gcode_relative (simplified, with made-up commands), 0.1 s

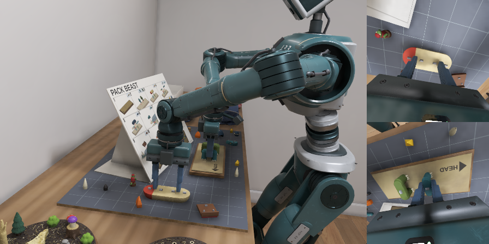R 326 101 56, 0 -12 -99, -1 99 -12, 18. L 421 358 44, 0 0 -100, -100 -1 0, 53. Base. Camera 284 1174 461, 12 -95 -28, -99 -15 7

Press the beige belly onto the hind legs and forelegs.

T1 G91 G1 X0.0 Y0.0 Z0.0 A0.0 B0.0 C0.0 S0.0
T2 G91 G1 X-0.1 Y0.1 Z-0.7
